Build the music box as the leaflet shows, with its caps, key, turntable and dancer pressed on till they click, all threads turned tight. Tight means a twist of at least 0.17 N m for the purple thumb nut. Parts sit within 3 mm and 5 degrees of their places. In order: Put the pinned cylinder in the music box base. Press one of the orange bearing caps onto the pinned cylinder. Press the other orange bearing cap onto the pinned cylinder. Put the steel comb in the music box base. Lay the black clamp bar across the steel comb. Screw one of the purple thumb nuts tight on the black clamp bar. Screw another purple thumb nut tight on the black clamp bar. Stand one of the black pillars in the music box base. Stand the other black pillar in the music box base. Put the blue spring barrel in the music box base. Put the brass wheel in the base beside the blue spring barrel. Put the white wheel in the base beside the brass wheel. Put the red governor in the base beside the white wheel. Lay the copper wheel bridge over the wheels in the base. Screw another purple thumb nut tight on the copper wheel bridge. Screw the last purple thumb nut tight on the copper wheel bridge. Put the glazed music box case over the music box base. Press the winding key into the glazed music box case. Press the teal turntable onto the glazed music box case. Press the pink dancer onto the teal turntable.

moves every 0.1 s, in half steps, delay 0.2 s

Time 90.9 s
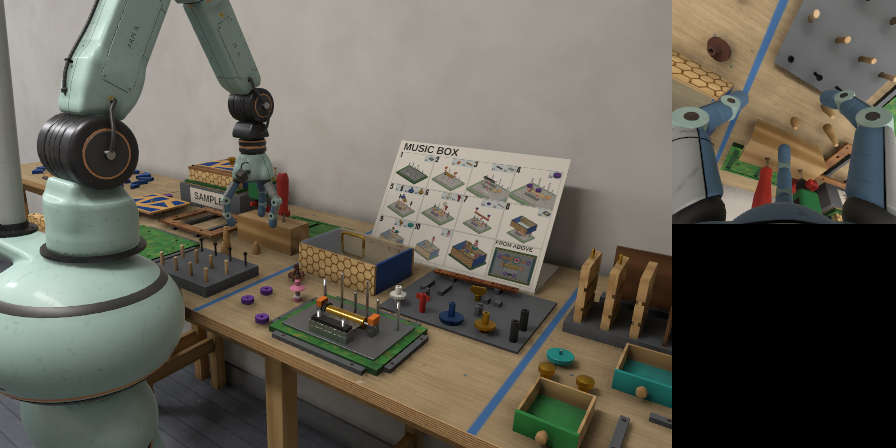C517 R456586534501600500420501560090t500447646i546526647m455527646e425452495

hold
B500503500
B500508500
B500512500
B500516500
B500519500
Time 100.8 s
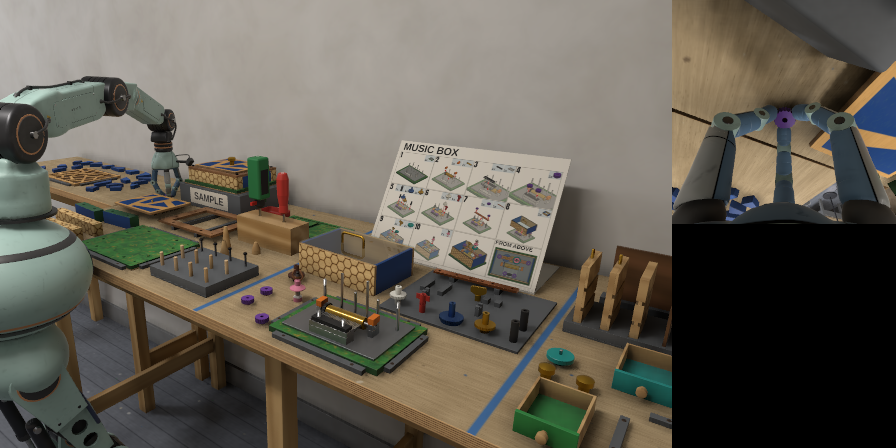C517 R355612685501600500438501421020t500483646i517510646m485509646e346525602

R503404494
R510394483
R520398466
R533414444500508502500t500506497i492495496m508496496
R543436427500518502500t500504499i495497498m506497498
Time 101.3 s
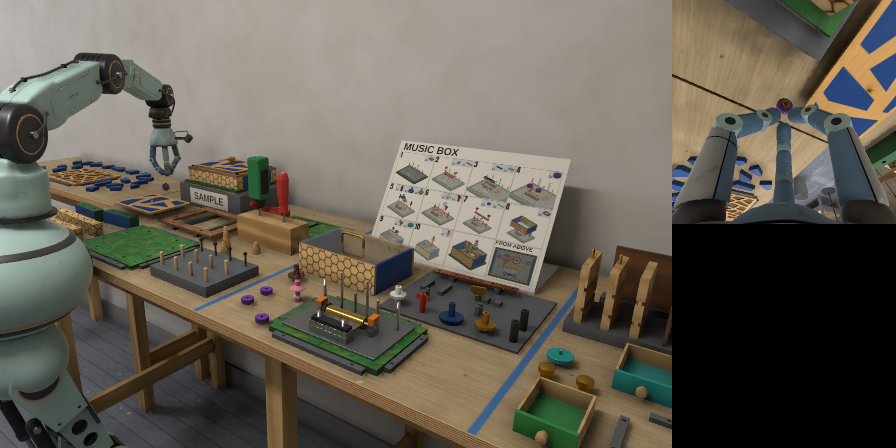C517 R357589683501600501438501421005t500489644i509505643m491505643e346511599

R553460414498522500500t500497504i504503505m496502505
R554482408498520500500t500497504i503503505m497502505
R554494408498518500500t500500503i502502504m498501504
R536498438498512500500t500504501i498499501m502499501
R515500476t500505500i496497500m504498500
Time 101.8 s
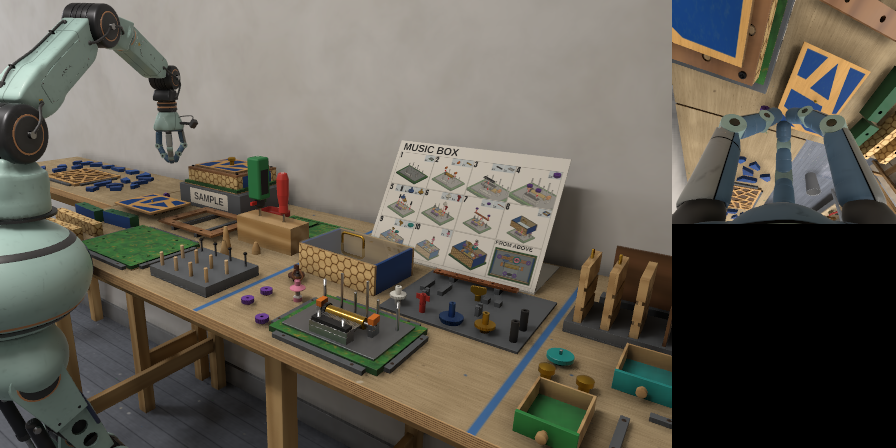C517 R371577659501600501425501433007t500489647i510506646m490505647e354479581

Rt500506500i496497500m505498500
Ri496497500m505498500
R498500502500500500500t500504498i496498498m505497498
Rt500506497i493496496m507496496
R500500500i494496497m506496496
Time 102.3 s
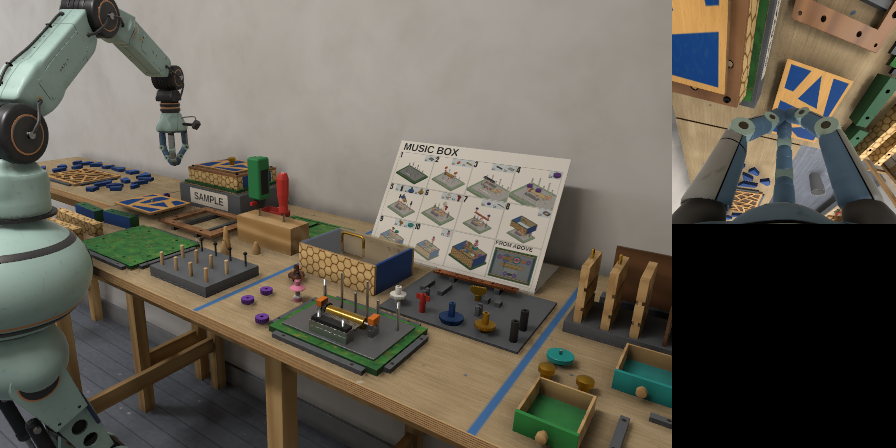C517 R373577656501600500424501435000t500493648i507504648m493504648e354477580

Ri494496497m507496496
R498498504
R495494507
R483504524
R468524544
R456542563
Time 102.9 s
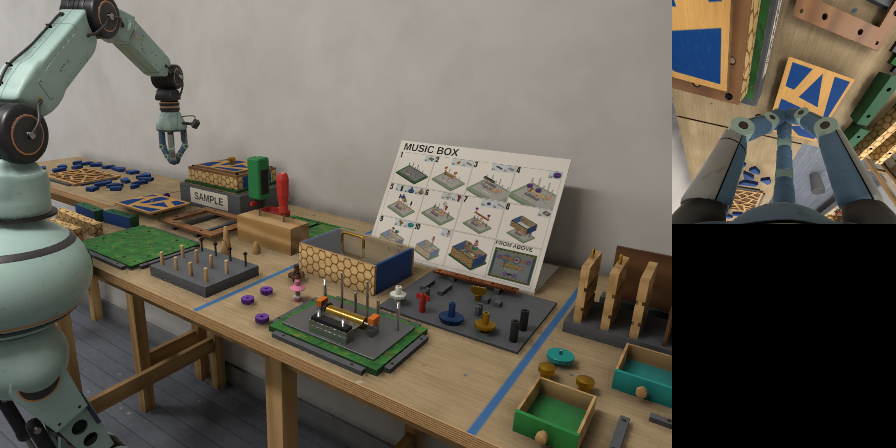C517 R371577658501600500424501435000t500494648i507504647m494504648e354478581

R449550574m506496496
R447550574
R449550570
R456542559
R468534544t500505497
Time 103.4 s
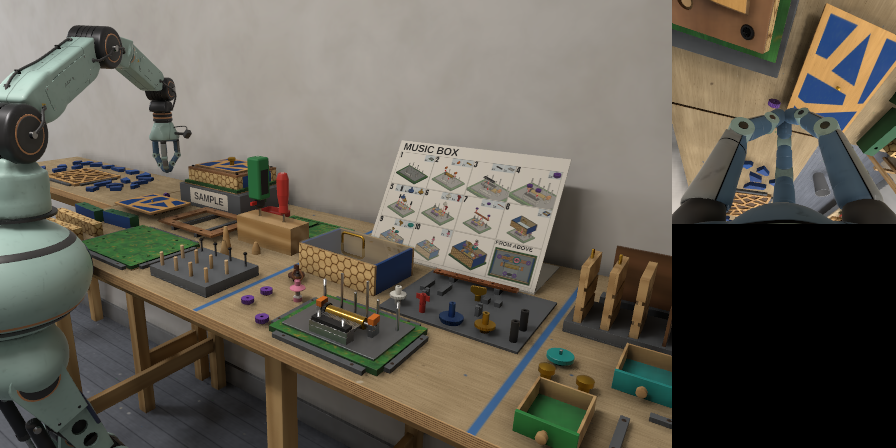C517 R359588675501600500424500435000t500494648i507504647m494504647e349495592

R480526528m506497497
R492522515i494497497
R497512506
hold
R500500500
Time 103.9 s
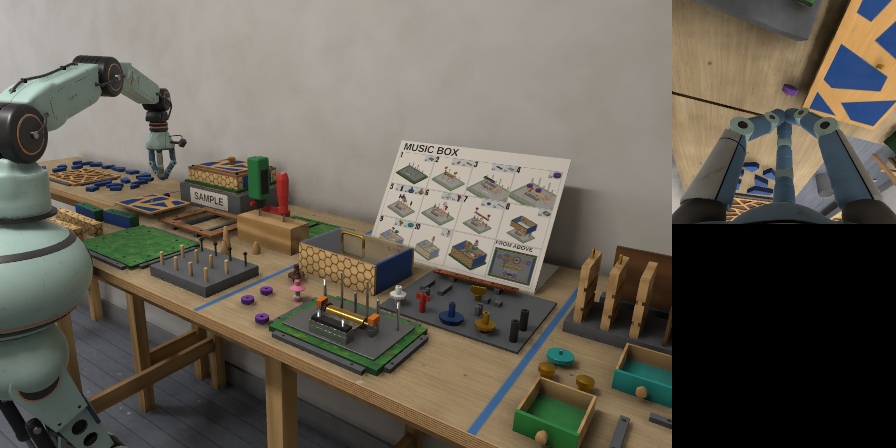C517 R353596684501600500424500435000t500494647i507504647m494504647e345512600

hold
hold
R504502497500520500500t500504498
R507504493500544500500
R509506489500564498500
R512508487500576498500
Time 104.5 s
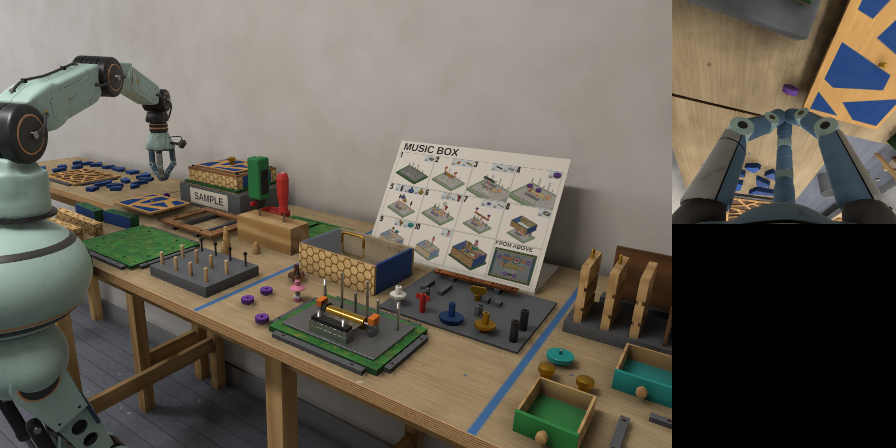C517 R353596684500600500421500439000t500494647i507504647m494504647e345512600

R512508485500582500500
R514508486502584500500
R512508485500584500500
R512508485500584500500
R510508487500582500500i495497497
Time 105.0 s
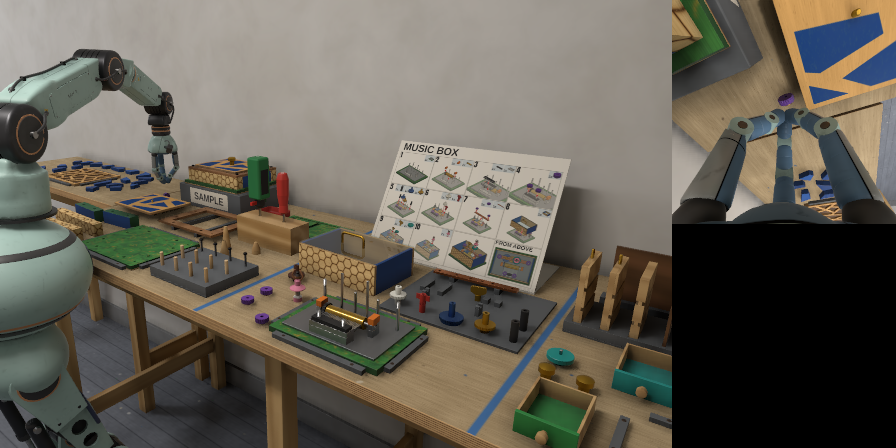C517 R356598680501600500400501504000t500493647i507504647m494504647e347508598

R509510489500574498500
R507512491500554498500m505497497
R507516495500532500500
R504530497500514500500
R502542498
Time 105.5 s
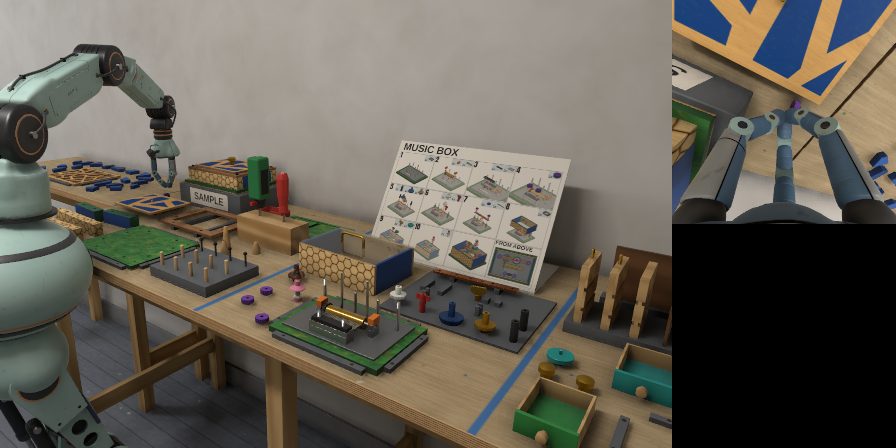C517 R359601677501600500425501566000t500493647i507504647m494504647e348505597

R496536501
R493522505
R489510509
R487500510m505498497
R486494512
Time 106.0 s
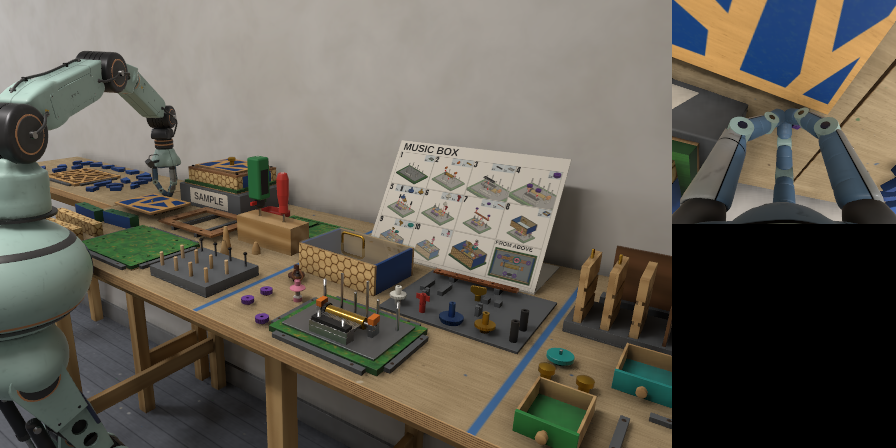C517 R359609677501600500429501570000t500493647i507504647m493504647e348510599

R486490512
R485482510500506500500
R486470512500512500500
R486458512500516500500
R484452512500520500500i495498497
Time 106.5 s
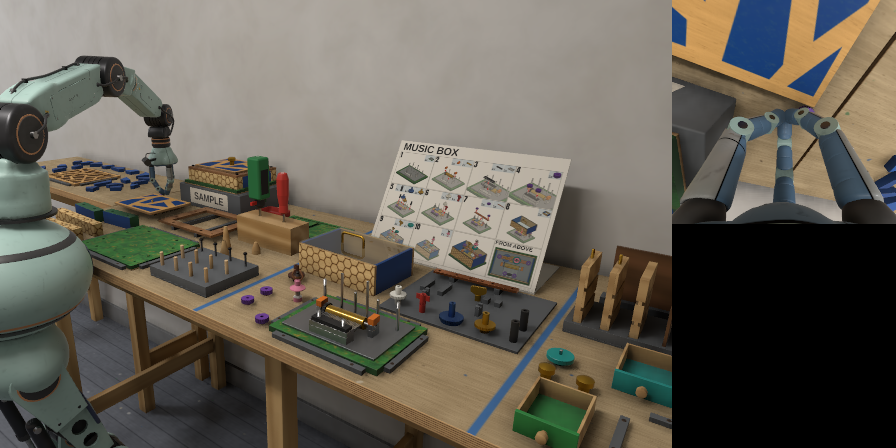C517 R355606681501600500431501573000t500493647i507504647m493505647e346512600

R487458510500518500500
R491472507500512500500t500503497
R495484505
R498494502
Rt500504498
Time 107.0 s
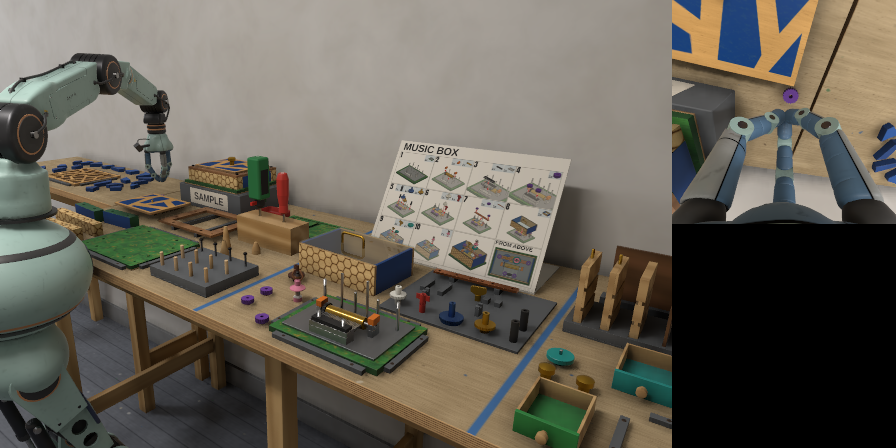C517 R352596683501600500442501582000t500493647i506505647m493505647e344511599

hold
hold
R500506500t500502499i497499498m503499498
R498512500500498500500t500493500i505503499m495503499
R496516501500496500500t500483500i513508500m487508500
R496518501500496500500t500481500i516509500m484510500
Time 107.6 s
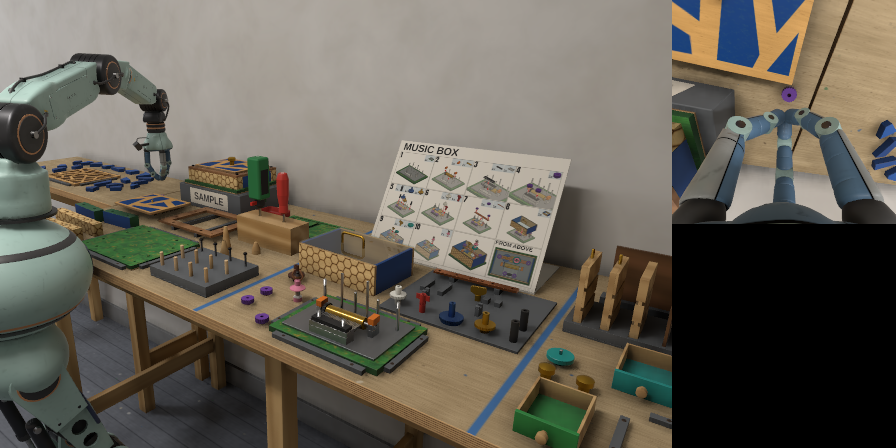C517 R351596683501600500442501581000t500493646i507505647m493505647e344511600

R498518500500496500500i512507501m487508501
R498516500500496500500t500494500m493504500
R498516500500496500500t500499500m498501500
R496516500500496502500i501500500
R496516500500496502500m500499500
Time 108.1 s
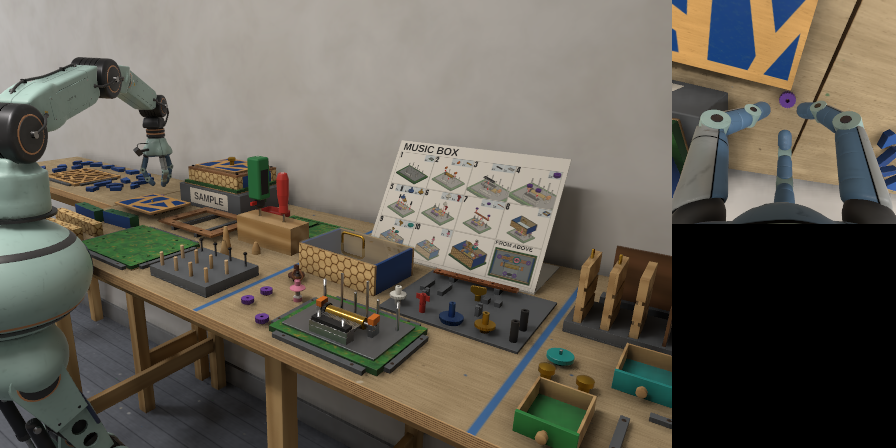C517 R351601683501600500439501579036t500473646i522513647m478514647e344513600

R498516500502496500500t500501500
R498516500502496500500i500499500m501498500
R496516500500496500500m501499500
R496518501500496500500
R498518502500496500500
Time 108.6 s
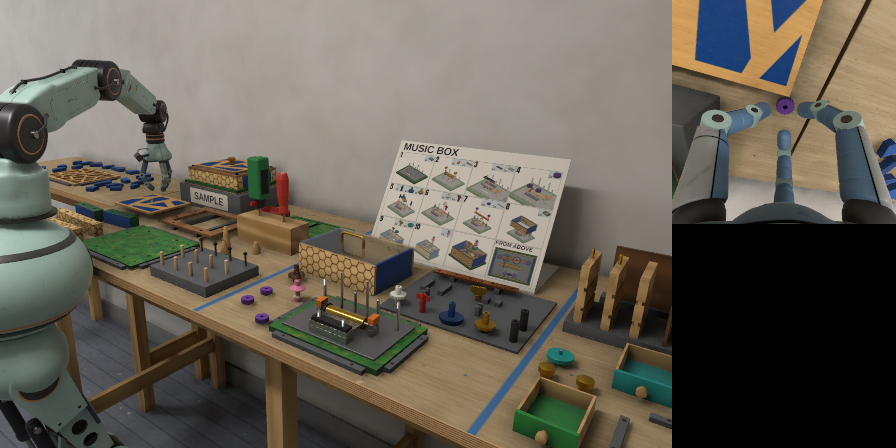C517 R350606683500600500435500576035t500475646i522513647m478513647e343516601

R498516500500496500500
R498518500
R500520500
R500520500
R500512500
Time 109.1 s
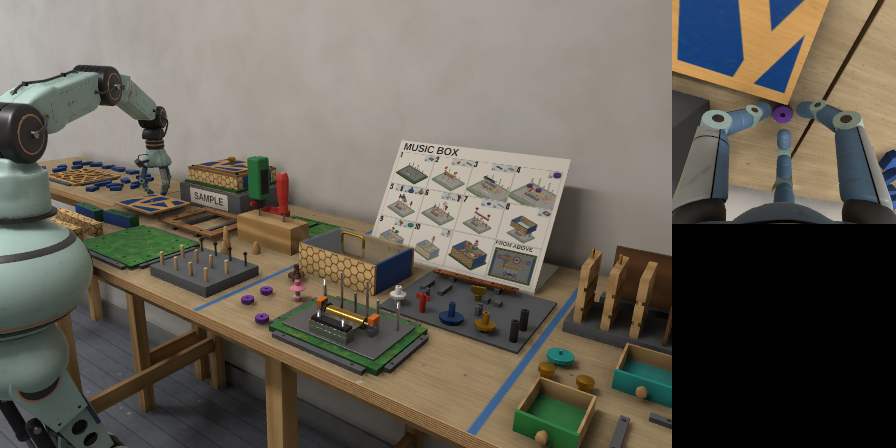C517 R349610683501600500433500575035t500475646i522513647m478513647e343518601

hold
hold
Rt500504500i495498500m504497500
hold
Rt500504500i495497500m504497500
Rt500504500i495497500m505498500
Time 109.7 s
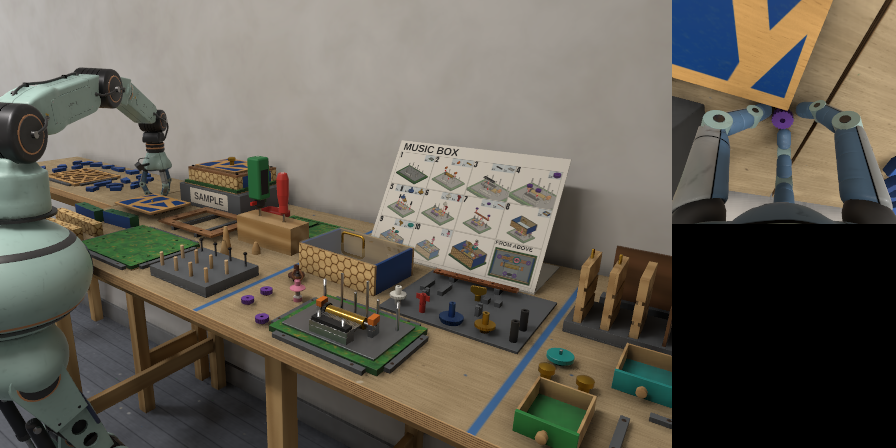C517 R349612683501600500434500575031t500476646i520512647m480512647e343520602

Rt500504500i496497500m505498500
Rt500504500i495497500m505498500
Rt500502499i496497498m504497498
Rt500507497i489494494m510494494
Rt500512494i484491490m516490490
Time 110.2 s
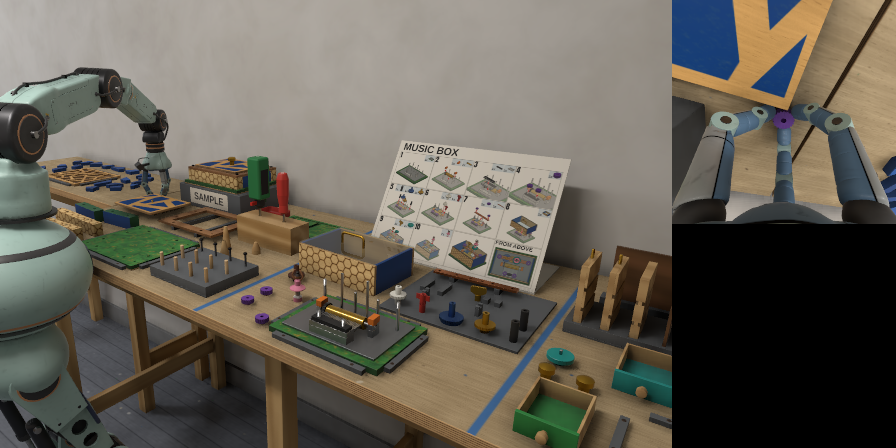C517 R349612683501600500434500575022t500480647i516509648m484509648e343520602

Ri484491490
Rt500513494
hold
Ri486492492
hold
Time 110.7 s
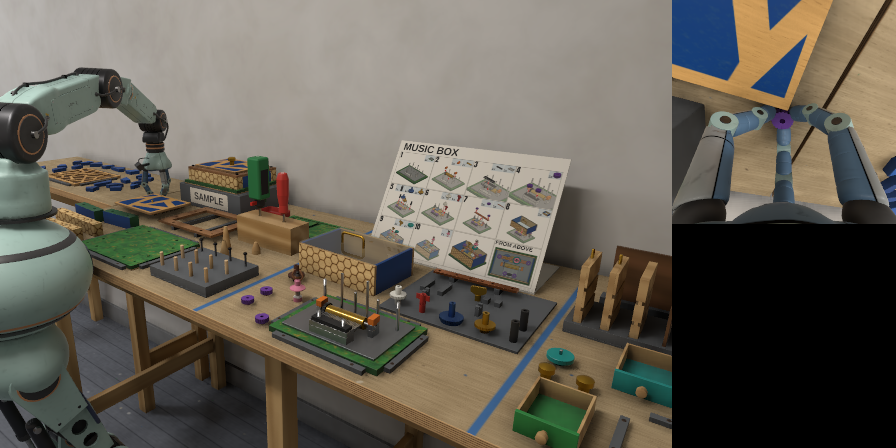C517 R349612683501600500434500575019t500481646i514508646m485508646e343520602

hold
R500482500
R500460500
R502430496
R507416489
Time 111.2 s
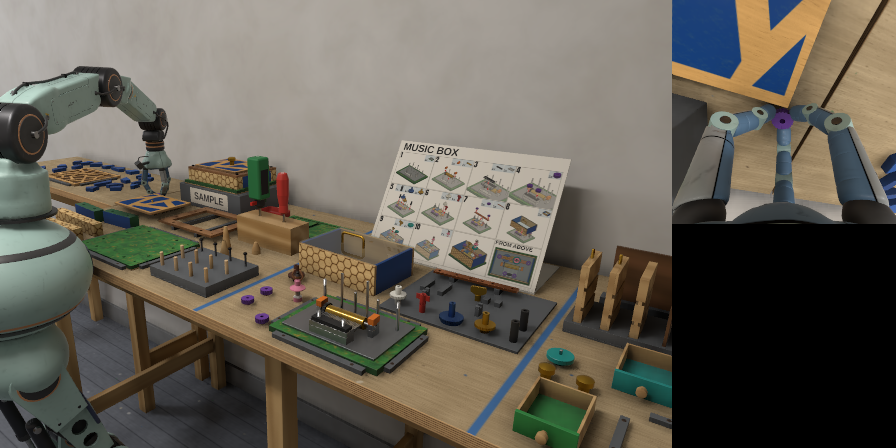C517 R349608684501600501434500575019t500481646i514508646m485508646e343517601

R520426470
R533448446498498500500
R545472425
R555492412500498500500
R558500406500498500500
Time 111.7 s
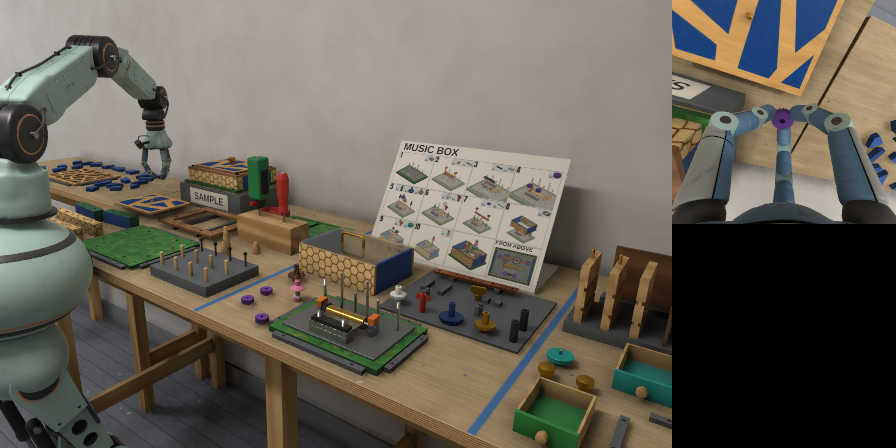C517 R354592675501600501433500574019t500481646i514508646m485508646e345500596

R560500403498498500500
R558500404498498500500
R560500405498498500500m514490491
R558498404498498500500
R558500406498498500500
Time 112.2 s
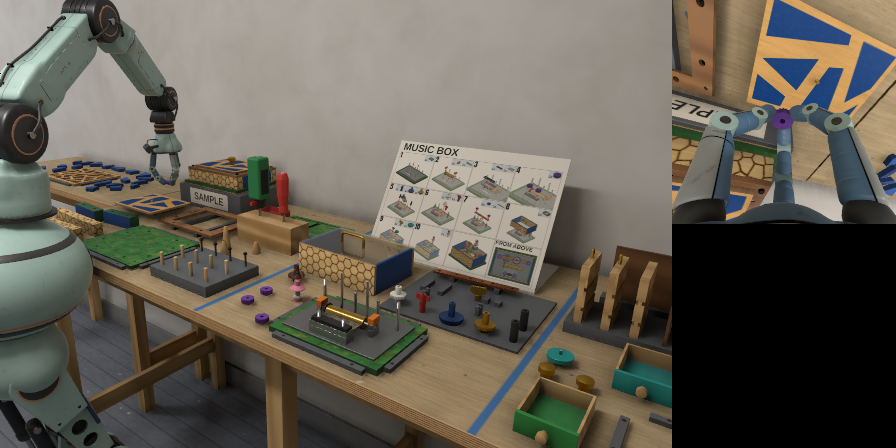C517 R370592650501600501432500573019t500481646i514508646m485508646e353480582

R558500406498498500500
R558500406498498500500
R560500405
R558500406500498500500
R558500406
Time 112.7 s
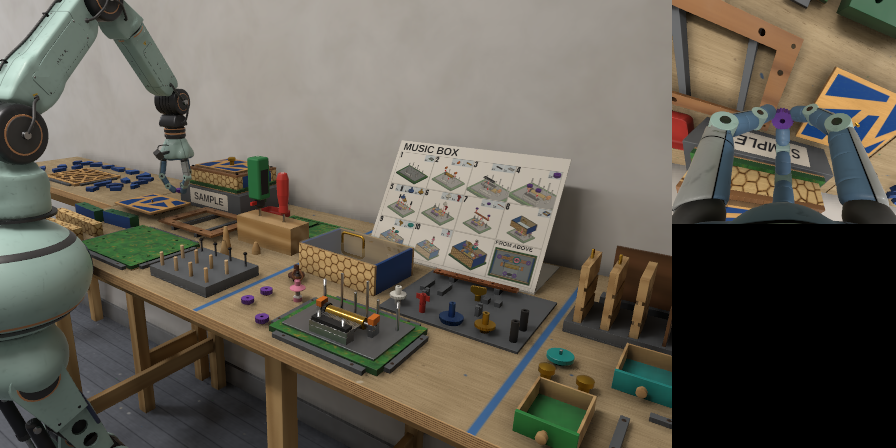C517 R388592621501600501430500572019t500481646i514509646m484507646e363467566

R558500406498498500500t500513493i488491493m515493492
R558498408498498500500
R558500406498498500500
R560500405498498500500i487490492
R560500407
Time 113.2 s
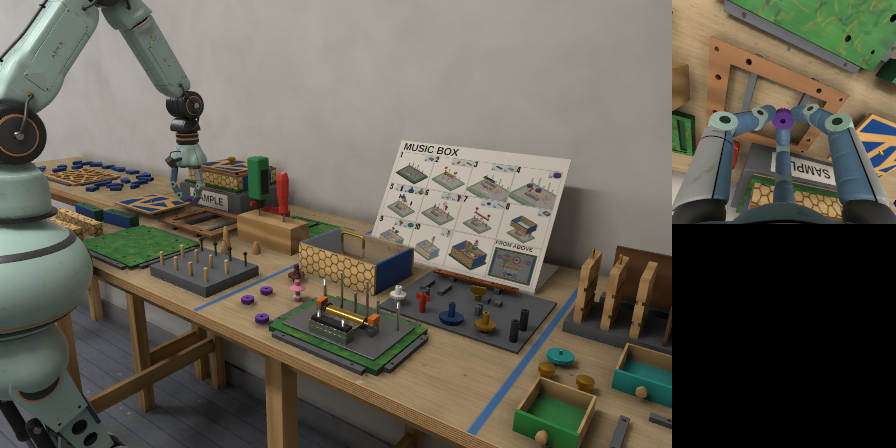C517 R402592599500600501429499570019t500481646i514509646m485508646e369462556

R558500408498498498500
R558500406
R558500406500498500500
R560500407500498500500
R560500407498498500500
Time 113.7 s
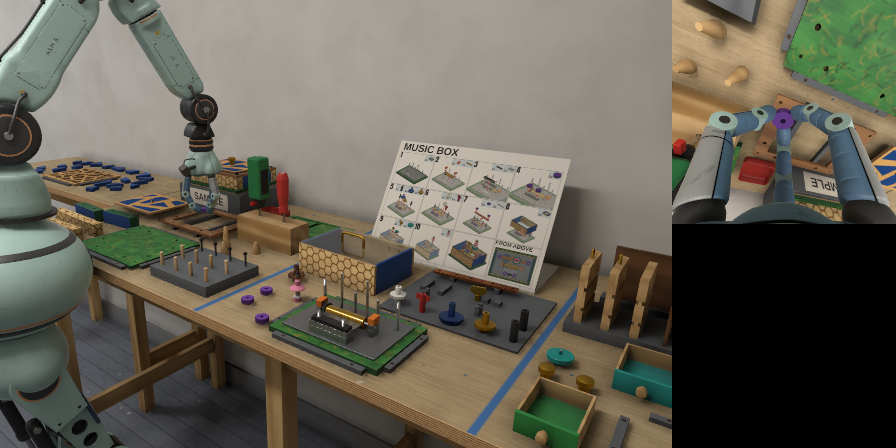C517 R418592573501600501428500569019t500481646i515508646m485508646e376459544

R558500406498498500500
R558500408
R560500407498498498500
R560500407498496498500
R560500407
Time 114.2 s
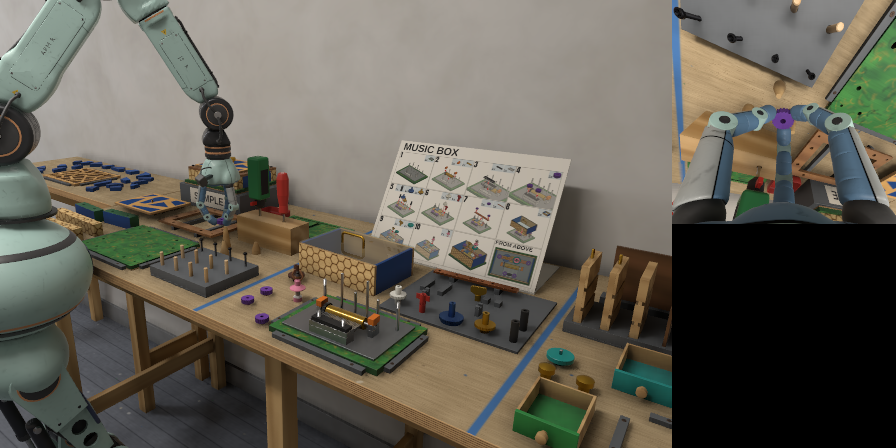C517 R434592547500600501426500568019t500481646i515508646m485508646e384460532

R560500407
R560500407500498500500
R560500407
R560502407498498500500
R560502407
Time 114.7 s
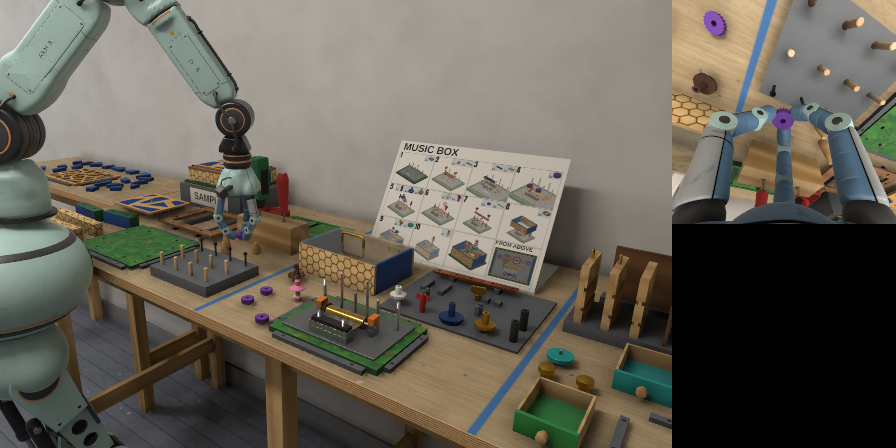C517 R451592521500600501425499566019t500481646i515508646m485508646e393463520

R560500407498498498500
R558500406
R558500404500498500500i485492492m513489492
R560500407
R562500407498498498500
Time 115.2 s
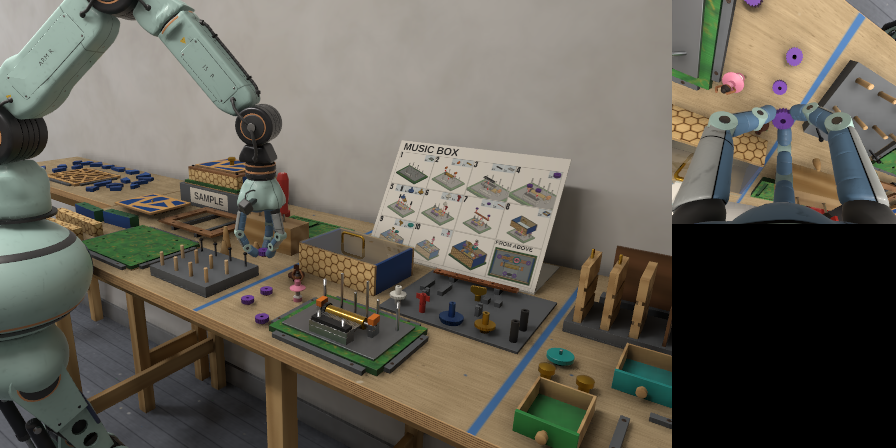C517 R466592496500600501424500565019t500481645i515507646m486509646e402470507

R558502408498498498500
R558502406
R560500407500498500500
R560500409i487490492m515492492
R550502420498498498500
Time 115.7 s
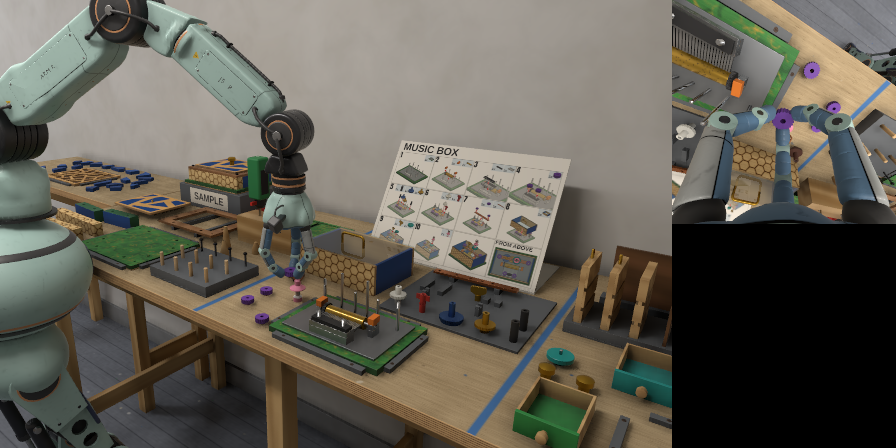C517 R483592470500600501423500563019t500481646i514509646m485507646e411483494

R540504434498498498500
R530508453
R520516470
R510520485
R505524493
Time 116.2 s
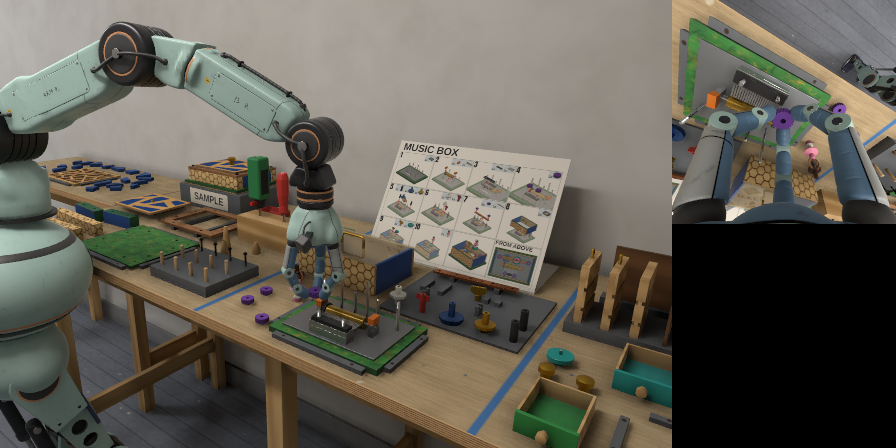C517 R494594452500600501422500562019t500481646i515509646m485508646e417500482

R502516496
hold
hold
hold
hold
R500506502500498500500
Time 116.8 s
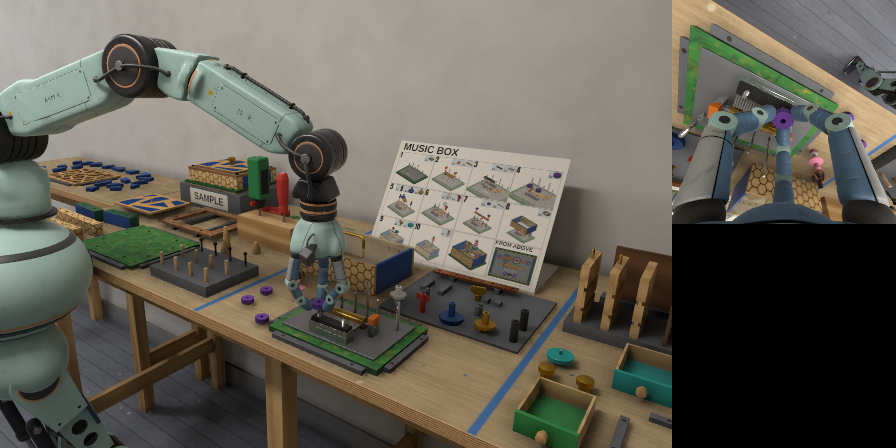C517 R495597451501600500422500562019t500481646i515509646m485508646e419504481

R500512502
R500516500
R502514500498500500500i487489492m514493492
hold
R500502500
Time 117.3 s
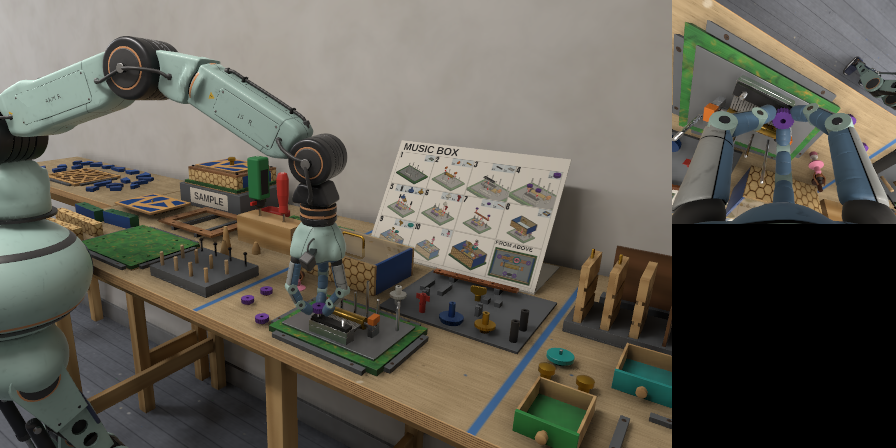C517 R495600451501600500421500561019t500481646i515509646m485508646e419505481

hold
hold
R500500500502546500500
R502502502502590500500
R502502502500608500500i485492492m513490493
R502500500500610500500
